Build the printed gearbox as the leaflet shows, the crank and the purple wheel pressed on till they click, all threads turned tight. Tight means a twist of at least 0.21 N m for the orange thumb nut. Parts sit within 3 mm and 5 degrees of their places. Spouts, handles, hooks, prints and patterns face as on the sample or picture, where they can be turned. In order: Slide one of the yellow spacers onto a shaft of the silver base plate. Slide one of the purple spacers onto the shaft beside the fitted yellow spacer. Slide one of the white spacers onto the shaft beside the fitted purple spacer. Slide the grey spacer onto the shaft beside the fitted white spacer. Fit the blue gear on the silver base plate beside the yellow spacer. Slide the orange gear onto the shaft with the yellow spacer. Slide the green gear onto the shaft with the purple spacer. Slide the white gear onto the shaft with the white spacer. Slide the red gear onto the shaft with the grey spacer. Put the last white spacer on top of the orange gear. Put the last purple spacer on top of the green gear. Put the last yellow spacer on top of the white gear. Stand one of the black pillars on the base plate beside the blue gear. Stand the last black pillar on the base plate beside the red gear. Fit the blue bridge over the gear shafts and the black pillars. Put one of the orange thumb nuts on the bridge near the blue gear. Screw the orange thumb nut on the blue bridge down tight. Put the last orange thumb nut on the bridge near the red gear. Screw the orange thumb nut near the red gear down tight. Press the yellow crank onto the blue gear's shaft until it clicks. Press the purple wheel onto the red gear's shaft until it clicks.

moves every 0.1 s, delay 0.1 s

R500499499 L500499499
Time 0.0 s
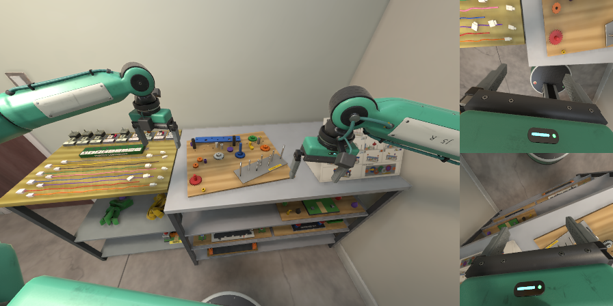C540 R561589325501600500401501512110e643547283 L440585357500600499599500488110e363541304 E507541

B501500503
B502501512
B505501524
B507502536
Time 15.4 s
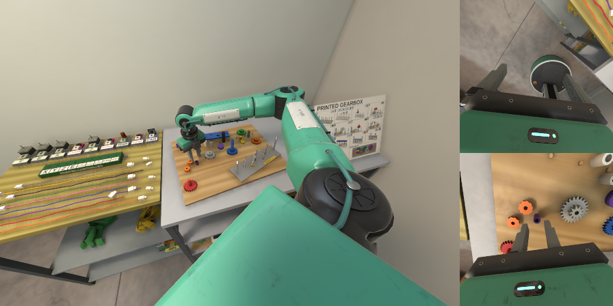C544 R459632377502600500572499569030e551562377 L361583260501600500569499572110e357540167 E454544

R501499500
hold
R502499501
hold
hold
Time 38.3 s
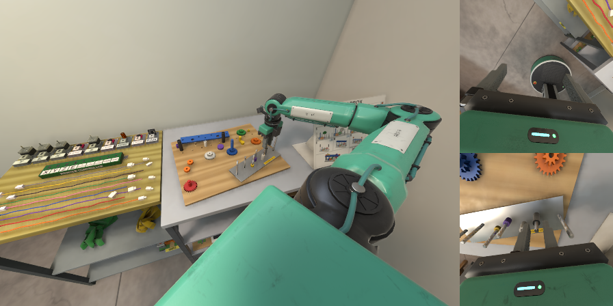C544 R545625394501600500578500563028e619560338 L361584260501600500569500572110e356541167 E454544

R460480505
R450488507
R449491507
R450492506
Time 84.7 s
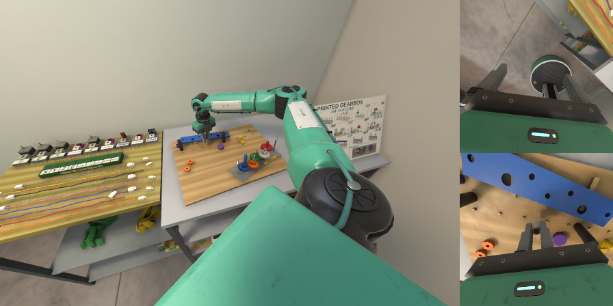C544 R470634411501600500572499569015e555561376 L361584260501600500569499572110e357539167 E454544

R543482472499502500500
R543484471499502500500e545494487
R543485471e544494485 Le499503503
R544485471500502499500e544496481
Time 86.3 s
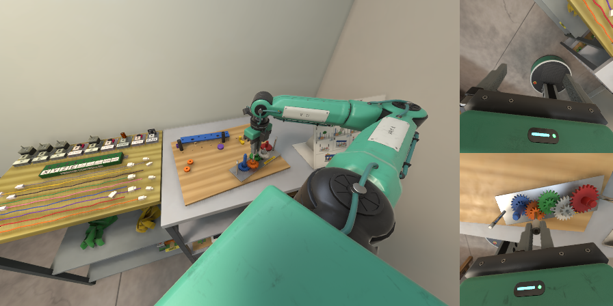C544 R527617373501600500577499563015e615560343 L361584260501600500569500572110e356540167 E454544

hold
R500502499
R499506500500501501500
R499510500
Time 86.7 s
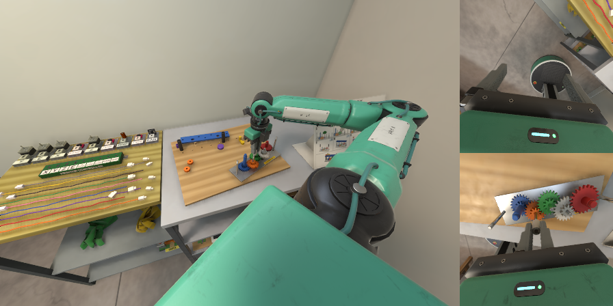C544 R527618373501600500578499563015e615560343 L361583260501600500569500572110e356540167 E454544

R500512499
R501516498
R500519499
R500517499
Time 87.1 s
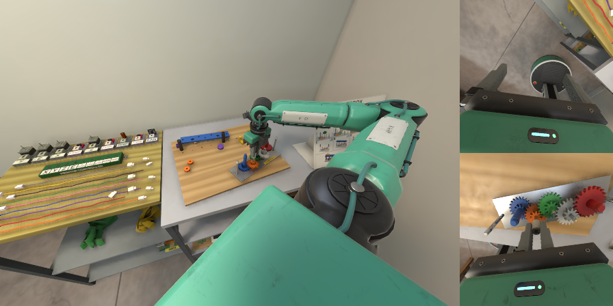C544 R527623373501600499578500563015e615560343 L361584260501600500569500572110e357540167 E454544

R500513499
R501506499
R501502499
hold
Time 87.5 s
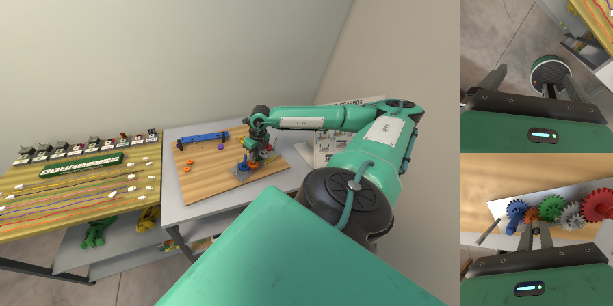C544 R527629373501600500578500563015e614559344 L361584260501600500569500572110e357540167 E454544

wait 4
R500500499
hold
hold
R500500499500500500510
hold
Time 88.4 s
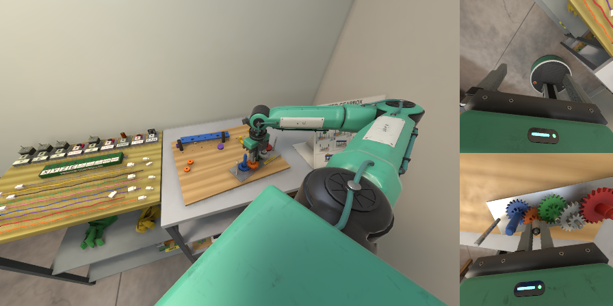C544 R527630373501600500578500563015e614559344 L361584260501600500569500572110e356540167 E454544

hold
hold
R500493498
R500483498
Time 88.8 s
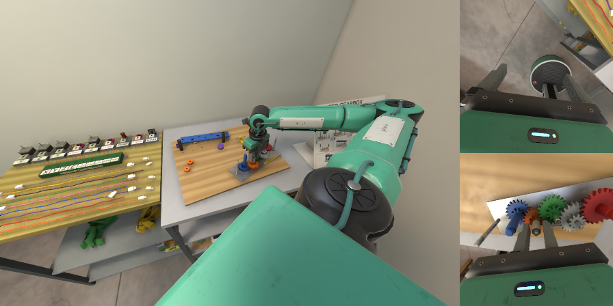C544 R527630373501600500578500563025e614559344 L361584260501600500569500572110e356540167 E454544

R497472500500500500505
R491465503
R478471507500502500500
R463486512500504500500
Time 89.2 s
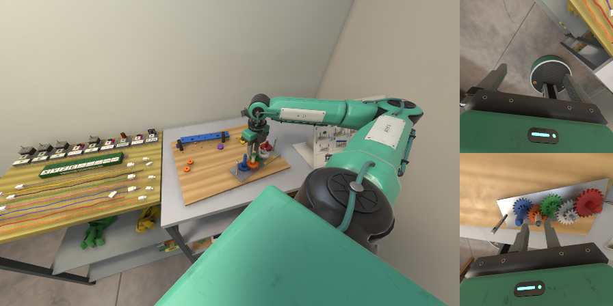C544 R524618374500600500578500562030e613559345 L361583260501600500569500572110e356540168 E454544

R452498516500505500500
R449503517500505500500e452495538 Le500499501
R450503516500505500500e451492533
R451501516501505500500
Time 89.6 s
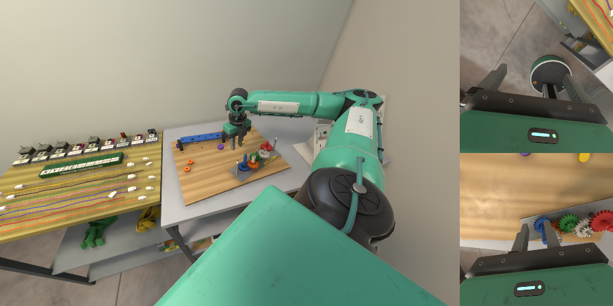C544 R504617381501600499582500557030e598559359 L361584260501600500569500572110e357540167 E454544

R451502515501505500500
R450502516500505501500
R450502517500505501500
R450502517501505500500
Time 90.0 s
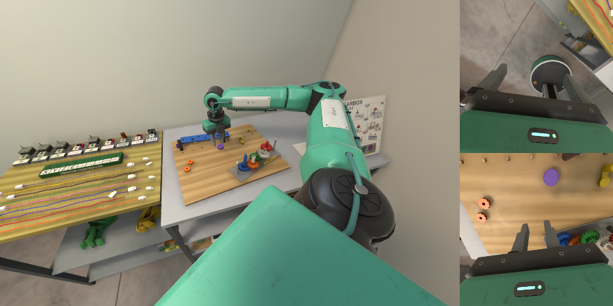C544 R483618388501600499587500550030e577556370 L361584260501600500569500572110e357540167 E454544

R450502516501505500500
R450502516500505501500e448498510
R451502517500505501500
R451501517501505500500
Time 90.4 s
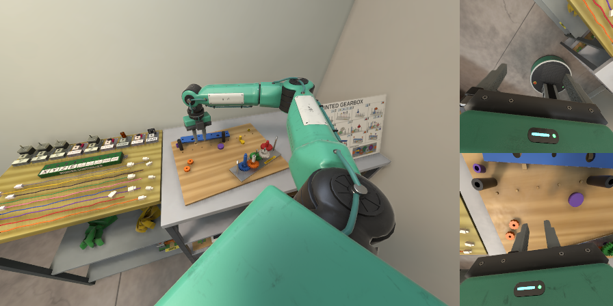C544 R462619396501600499590500543030e555555376 L361582260501600500569500572110e357539167 E454544

R450501517501505500500
R451502517501505501500
R453503516500505501500
R457504515500505500500
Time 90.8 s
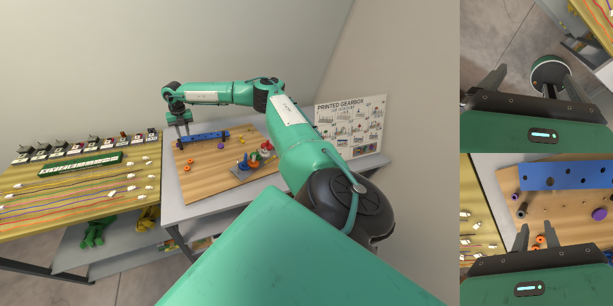C544 R441620403501600499593499537030e532555377 L361582260501600500569500572110e357539167 E454544

R467506511501504500500
R482509506
R495509502
R501504501
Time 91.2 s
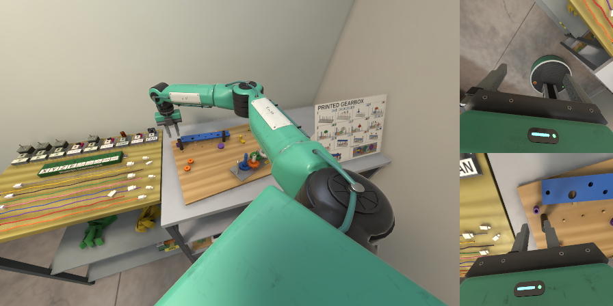C544 R429623407501600499595499532030e516558374 L362582260501600500569499572110e358539167 E454544

hold
hold
hold
R501501502500507500500
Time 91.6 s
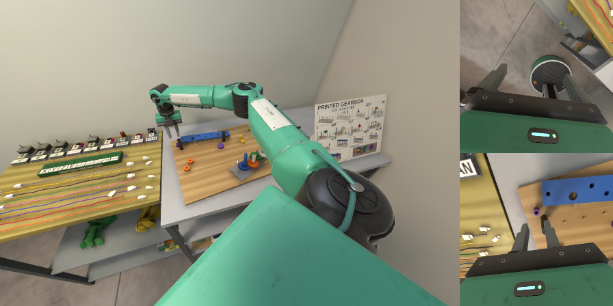C544 R429623408501600500595499532030e515558374 L361582260501600500569499572110e357539167 E454544

R501504504500513500500
R500515504500513500500
R500525502500509500500
R501530501
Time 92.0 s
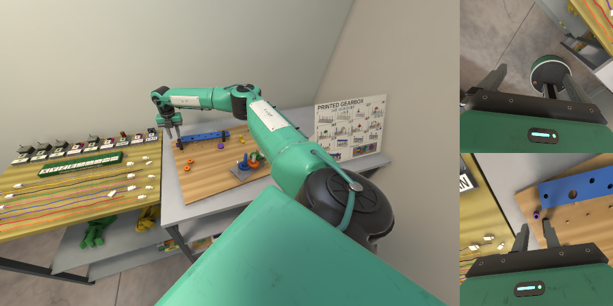C544 R428628409501600500598499518030e514560374 L361582260501600500569499572110e357539167 E454544

R501527500
R501521499
R501513499
R501507499
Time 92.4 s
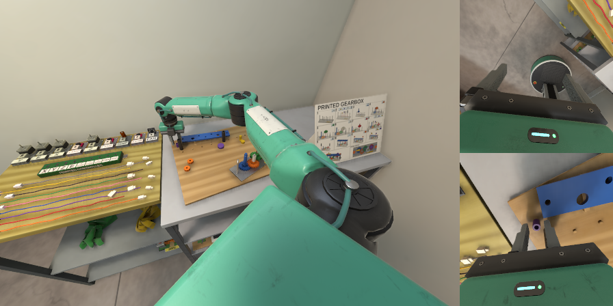C544 R428639409501600500599499516030e513566373 L362582260501600500569499572110e357539167 E454544

hold
hold
R501499499500500500470
hold
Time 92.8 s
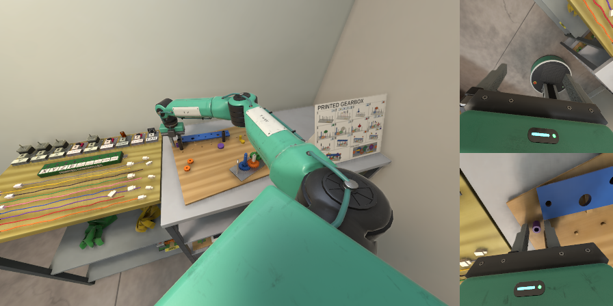C544 R428640409501600500599499516029e512567373 L362582260501600500569499572110e357539167 E454544

hold
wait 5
R502499500
hold
hold
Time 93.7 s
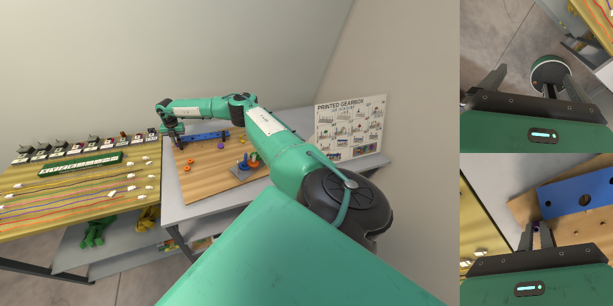C544 R429640409501600500599499516014e512567373 L362582260501600500569499572110e357539167 E454544

hold
R501487499
R502474499
R505460499
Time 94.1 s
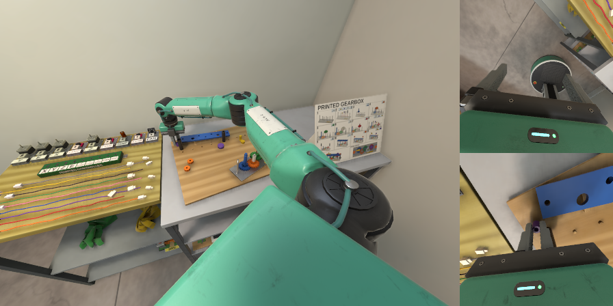C544 R429637409501600500599499516014e513566373 L362582260501600500569499572110e357539167 E454544

R511454497500499500500
R525458493500497500500
R540470489500494500500
R551483487500493500500
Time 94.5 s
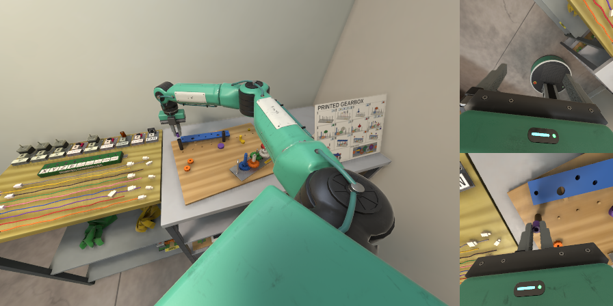C544 R436620407501600500598499519014e521558375 L362582260501600500569499572110e358539167 E454544

R554492486499492500500
R555497485499492500500e555496500
R555498485499492500500
R556498485499492500500
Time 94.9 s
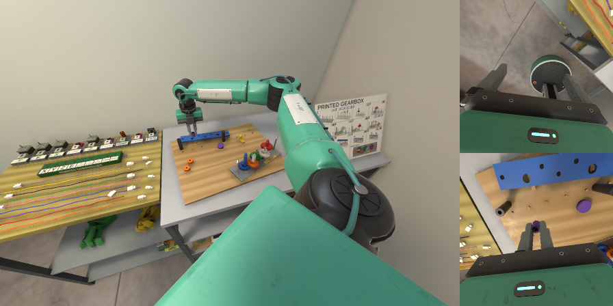C544 R458616402500600500595500530014e544554377 L361582260501600500569499572110e357539167 E454544

R556497485500492500500
R556498485500492499500
R556498485500492499500
R555498485499492500500
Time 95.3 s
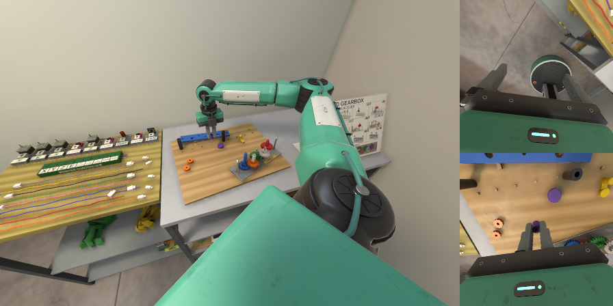C544 R484615395500600501591499542014e574555371 L361581260501600500569499572110e357539167 E454544

R555497485499492500500
R555497485500492499500
R554497485500492499500
R554497485500492500500
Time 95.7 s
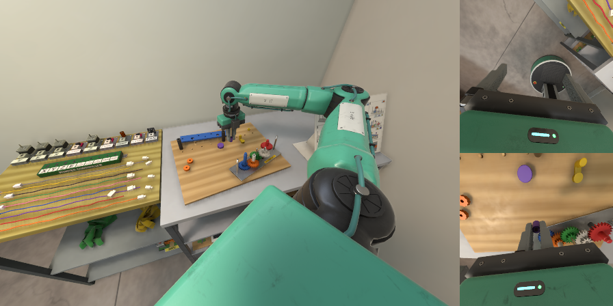C544 R504614390501600500586499551014e590557364 L361581260501600500569499572110e357539167 E454544

R554497485500492500500
R551498485500493499500
R545499487500494499500
R530504491499496500500
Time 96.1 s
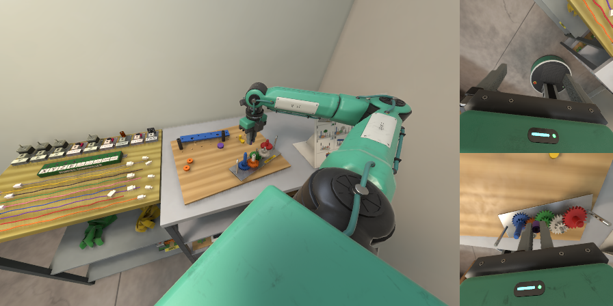C544 R526614384501600500580499560014e609559349 L361581260501600500569500572110e357539167 E454544

R514509495499498500500
R504507498
hold
hold
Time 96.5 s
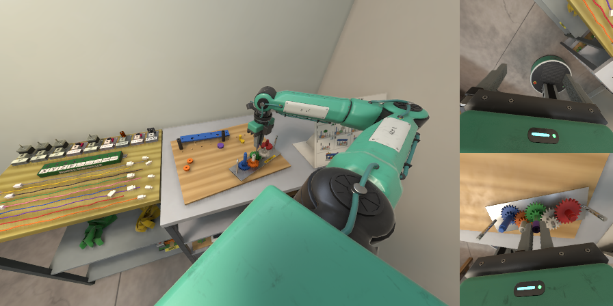C544 R532617382501600499578500563014e616560343 L361582260501600500569500572110e357539167 E454544

hold
hold
hold
hold
R499499499
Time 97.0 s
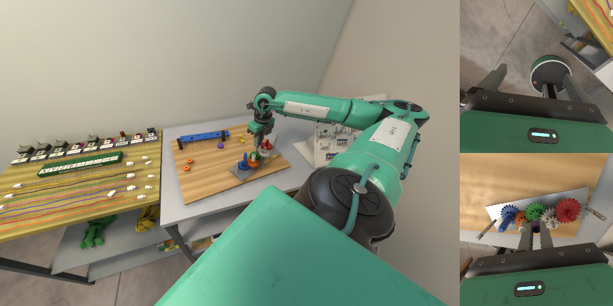C544 R532616382501600499578500563014e616560343 L361582260501600500569500572110e357539167 E454544

hold
hold
hold
R500503499
R500507498
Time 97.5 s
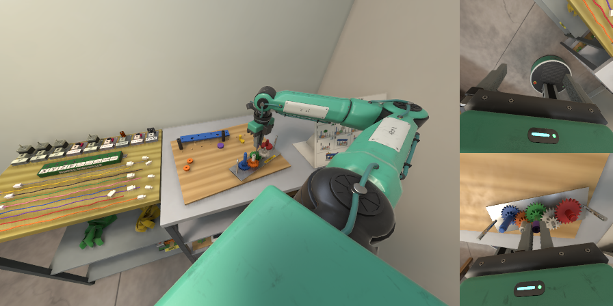C544 R531617382501600499578500563014e615560343 L361582260501600500569500572110e357539167 E454544

R500508498
R500508499
R500511499
R500514499
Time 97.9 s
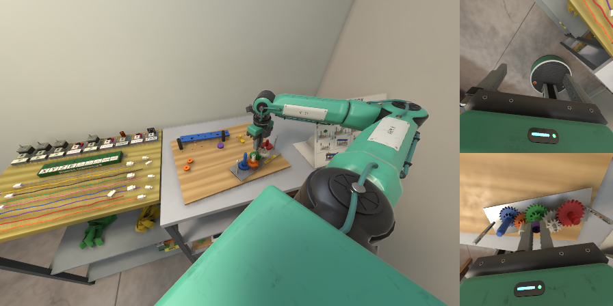C544 R531621382501600499578500563014e615560343 L361582260501600500569500572110e357539168 E454544

R500513499
R500510499
R500505499
hold
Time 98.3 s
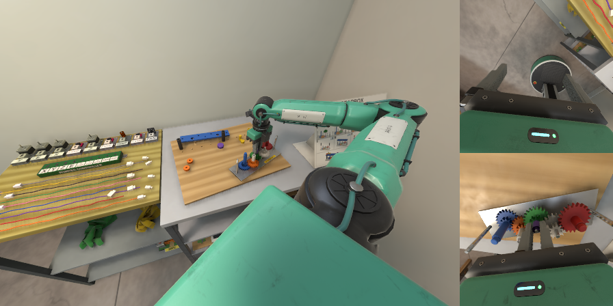C544 R531626382501600499578500563014e615560343 L361582260501600500569500572110e357539167 E454544

hold
R500500499501500500510
hold
hold
hold
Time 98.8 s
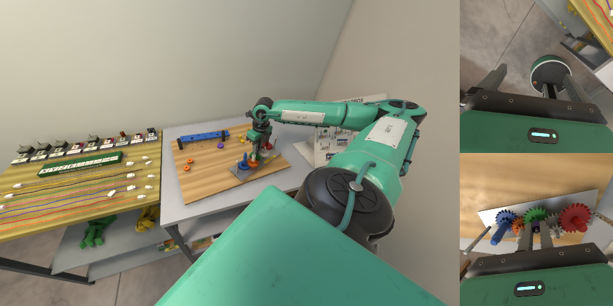C544 R531626382501600500578499563014e615560343 L361582260501600500569500572110e357539168 E454544

hold
hold
R501499499
hold
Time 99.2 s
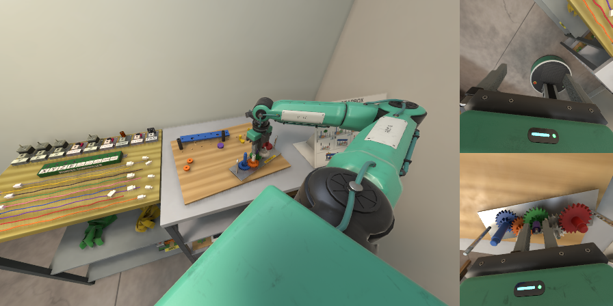C544 R531626382501600500578499563024e615560343 L361582260501600500569500572110e357539167 E454544

R500497499
R500488499
R500478502500499500506
R500478516
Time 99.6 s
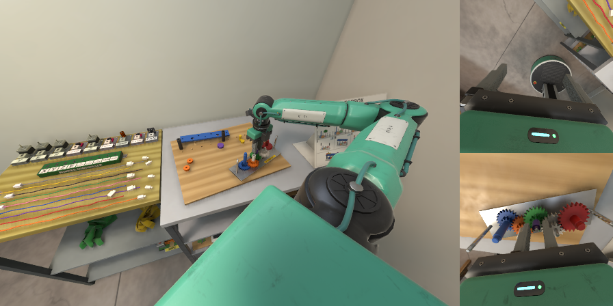C544 R531623382501600500578499563024e615560343 L361582260501600500569500572110e357539167 E454544

R500485534500500500500
R499495547
R499503553
R499506554
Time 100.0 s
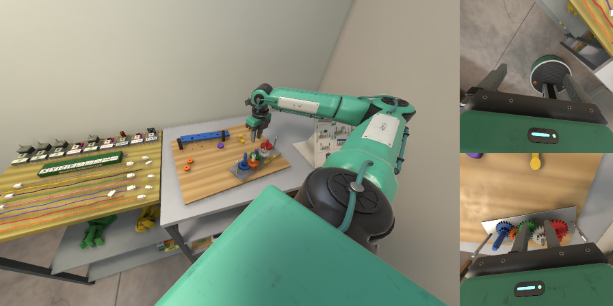C544 R531619398501600499578500563030e611559348 L361582260501600500569500572110e357539168 E454544

R499506554e473497523
R499505554e470495524 Le500498501
R498506554e468495524
R498505554
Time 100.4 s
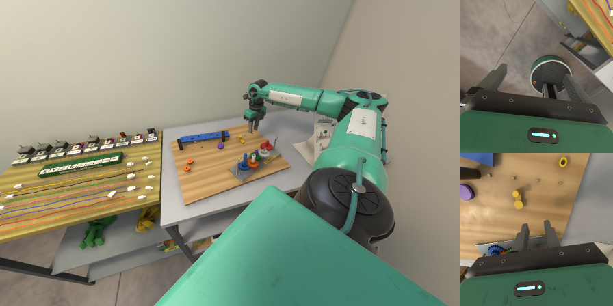C544 R530622421501600499578500563030e600559357 L361582260501600500569500572110e357539167 E454544

R499507553
R499510549
R499514541501500500500
R499515525
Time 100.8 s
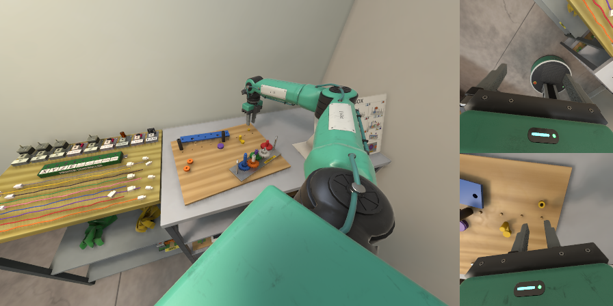C544 R530626443501600499578500563030e585559366 L361582260501600500569500572110e357539167 E454544

R501514510
R501508501
hold
hold
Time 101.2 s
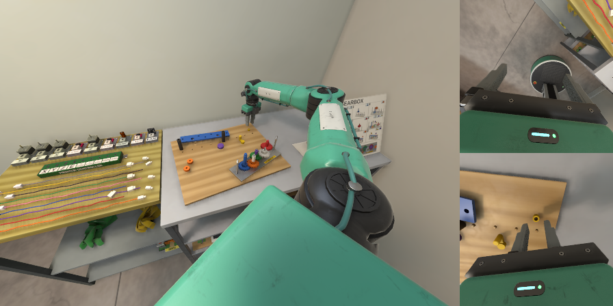C544 R530631447501600500578500563030e578560369 L361582260501600500569500572110e357539167 E454544

hold
R500506499
R500513499
R500518499
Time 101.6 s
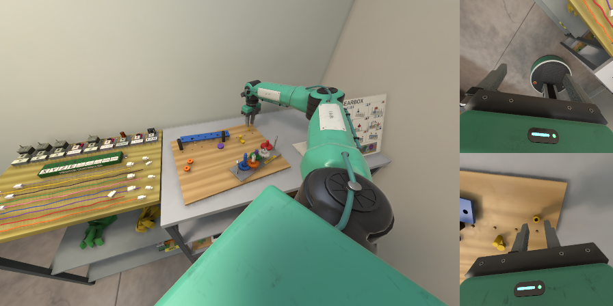C544 R530634448501600500578499563030e578561370 L361582260501600500569500572110e357539167 E454544

R501518498
R500514498
R500510499
R500505499
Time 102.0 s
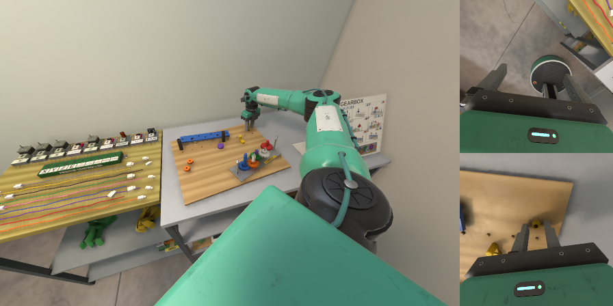C544 R530641447501600500578500563030e577563370 L361582260501600500569500572110e357539167 E454544

hold
hold
R500499499500500500470
hold
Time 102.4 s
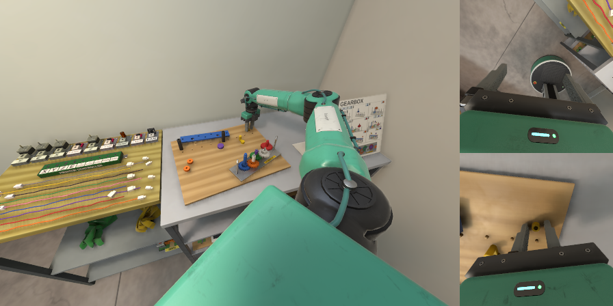C544 R530642447501600500578499563030e577564370 L361582260501600500569500572110e357539167 E454544

hold
R500498498
hold
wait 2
R500487498
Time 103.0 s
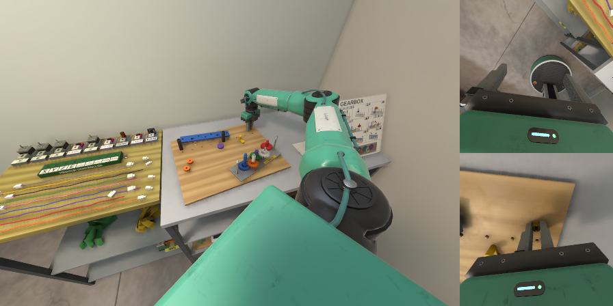C544 R530642447501600500578500563015e577564370 L361582260501600500569500572110e357539167 E454544

R501475495
R504468481
R507468464
R509473453
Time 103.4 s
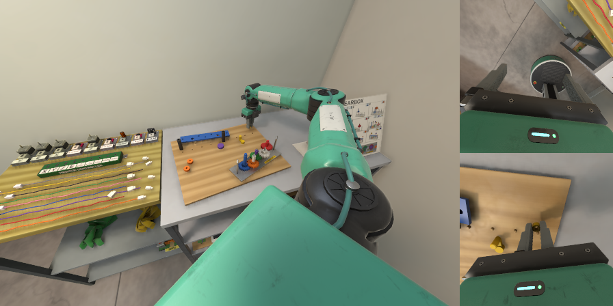C544 R531634444501600500578499563015e582561368 L361582260501600500569500572110e357539167 E454544

R510478447
R510480446
R510481445
R509481445
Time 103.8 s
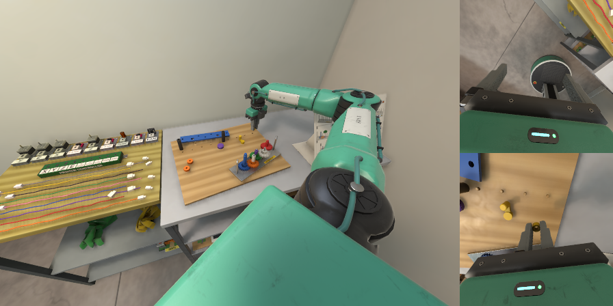C544 R534624424501600501578499563015e599559358 L361582260501600500569500572110e357539167 E454544

R510481445
R510480445e527504472
R510483446e525507474 Le499502502
R509492450
